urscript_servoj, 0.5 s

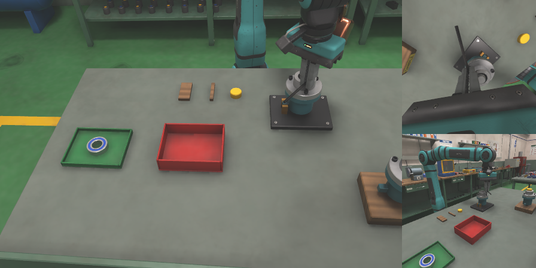R joints -18 -11 107 1 85 -128, 514 150 138, -1 1 -100, -57 -82 0, 4. Camera 1178 55 662, -67 -16 -73, -16 98 -7
servoj([-0.3158, -0.1997, 1.8683, 0.0101, 1.4777, -2.2261])
rq_move(245)

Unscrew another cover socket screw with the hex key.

servoj([-0.3206, -0.1952, 1.8492, 0.0066, 1.4994, -2.7675])
rq_move(254)
